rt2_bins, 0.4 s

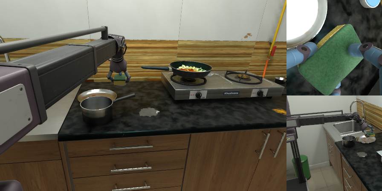R 310 951 136, 7 54 -84, 91 31 27, 54, tips 0 -37 147, 28 16 146, -31 20 147. Camera 298 -4 462, 14 90 -41, 99 -14 3

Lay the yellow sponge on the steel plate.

0 66 136 125 122 130 126 183 128 128 128 128 128 128 128 128 128
